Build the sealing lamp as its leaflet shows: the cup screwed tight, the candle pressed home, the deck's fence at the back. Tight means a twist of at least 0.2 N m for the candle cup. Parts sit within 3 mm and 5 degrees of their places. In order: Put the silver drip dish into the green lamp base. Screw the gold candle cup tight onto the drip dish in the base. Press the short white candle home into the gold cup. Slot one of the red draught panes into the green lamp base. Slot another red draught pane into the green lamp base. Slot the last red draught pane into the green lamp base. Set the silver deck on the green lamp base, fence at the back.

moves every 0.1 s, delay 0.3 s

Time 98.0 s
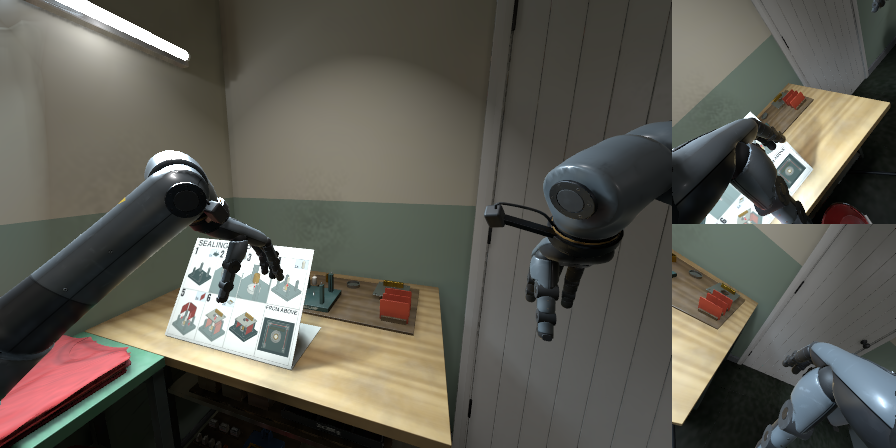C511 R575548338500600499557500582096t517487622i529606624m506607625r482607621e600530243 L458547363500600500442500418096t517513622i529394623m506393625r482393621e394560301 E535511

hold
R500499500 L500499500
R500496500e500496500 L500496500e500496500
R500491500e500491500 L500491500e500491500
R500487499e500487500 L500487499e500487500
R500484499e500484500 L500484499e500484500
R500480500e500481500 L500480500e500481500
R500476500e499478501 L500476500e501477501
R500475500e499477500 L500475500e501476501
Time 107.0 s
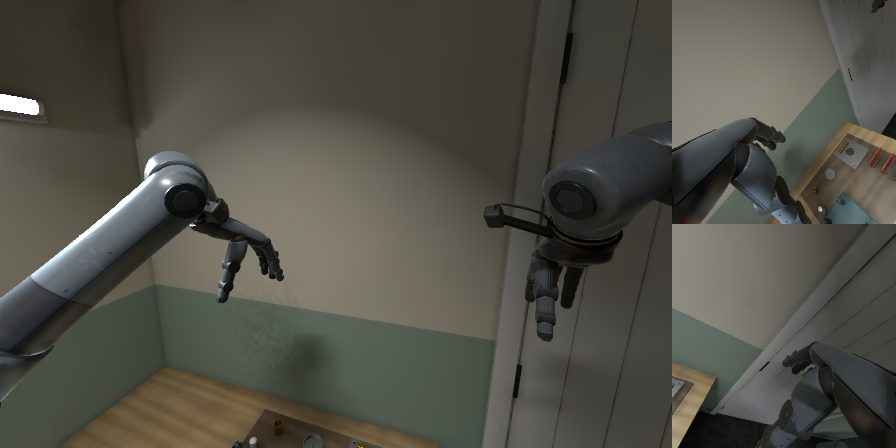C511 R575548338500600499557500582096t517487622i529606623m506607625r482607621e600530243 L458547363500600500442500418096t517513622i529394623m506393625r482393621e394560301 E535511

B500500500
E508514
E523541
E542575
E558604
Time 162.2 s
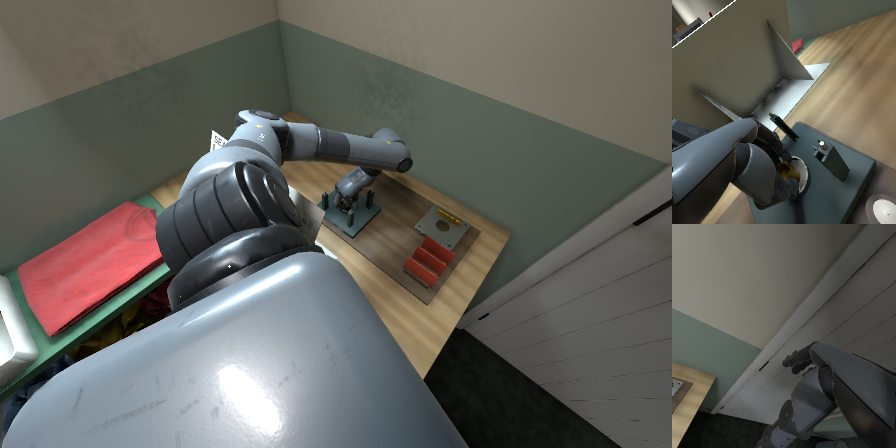C555 R615531304500600499586500552096t517487622i529606623m506607625r482607621e599513207 L507657385500600500589500546023t518474624i525435624m506434624r487459557e463572351 E559555

Lt499500500i500499500m500499500r500501505
L500500499500496500500i500499500r500501506
L499500499500478500500i500499500r500500506
L499500500500459500500
L499500500500451499500r500500503
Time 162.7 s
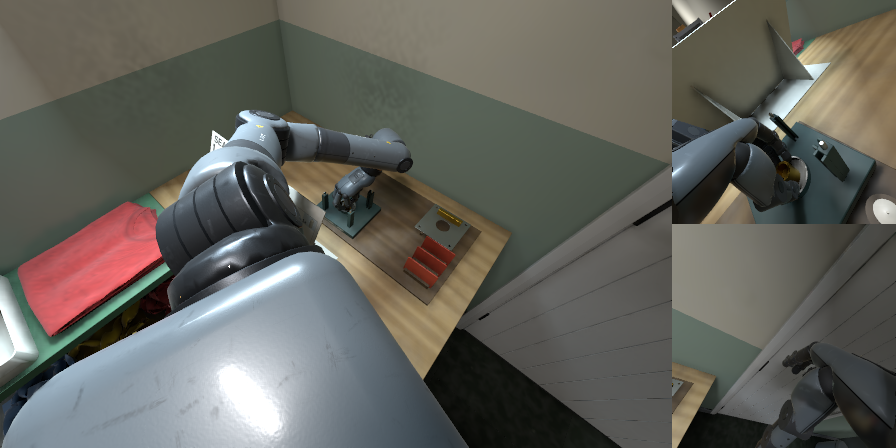C555 R615531304500600499586500552096t517487622i529606623m506607625r482607621e599513207 L507657385500600500589500546028t517476624i525432624m506431624r487460560e463572351 E559555

L499500500500449499500
L499499500500448500500e484496498
L499499499500449499500
L499499499500449499500
L499500499500449499500
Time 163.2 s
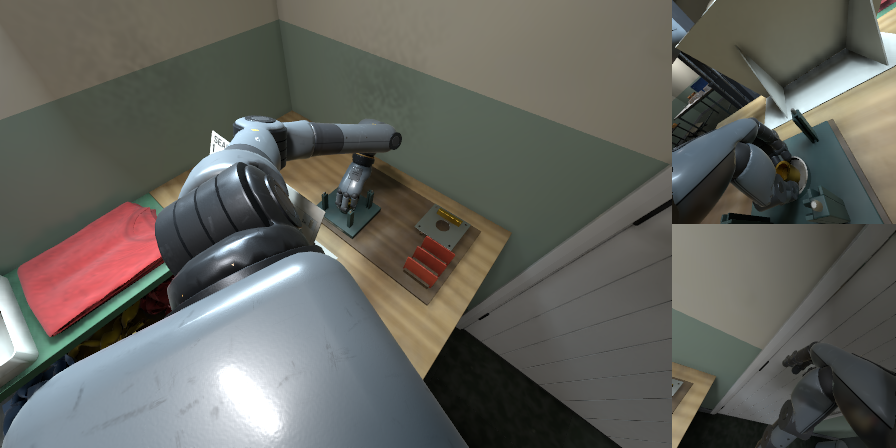C555 R615531304500600499586500552096t517487622i529606623m506607625r482607621e598513207 L507657385500600501536500593029t517476624i526431624m506431624r487460566e462574350 E559555

L500500500500449499500
L500499500500449499500e461478489
L500499499501449499500
L500500498501449499500
L500500498501450499500e477463493
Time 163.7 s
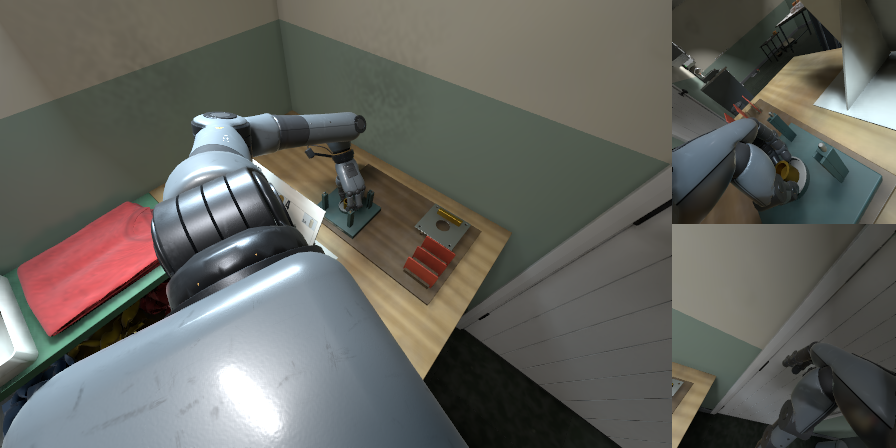C555 R615531304500600499586501552096t517487622i529606623m506607625r482607621e599512207 L506657385499600500442499582029t517476624i526431624m506431624r487460567e445570347 E559555

L500500499501456498500e491457500
L501500498500474498500
L501500498500491499500
hold
hold
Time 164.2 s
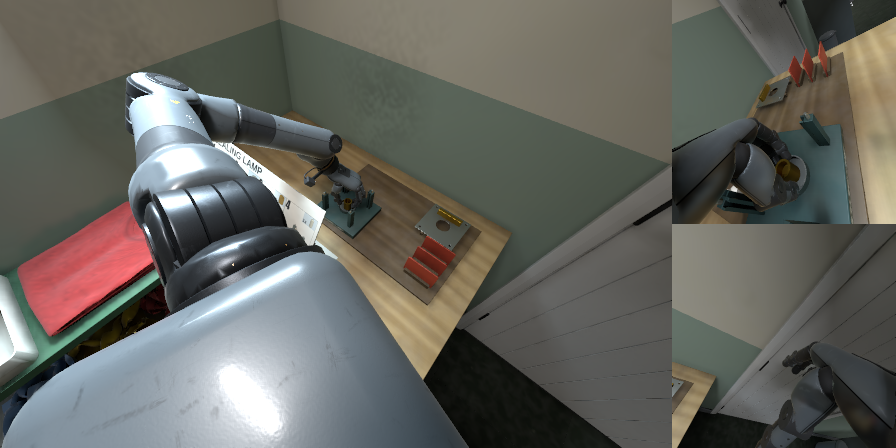C555 R615531304500600499586500552096t517487622i529606623m506607625r482607621e599512207 L506657385499600500400499502029t517476624i526431624m506431624r487460567e432551344 E559555

Lt500497500i500501500m500502500
L500500499500501500500t500495500i500503500m500504500
Lt500495500i500503500m500504500
Lt500496500i500504500m500502500
Lt500501500i500503500m500499500
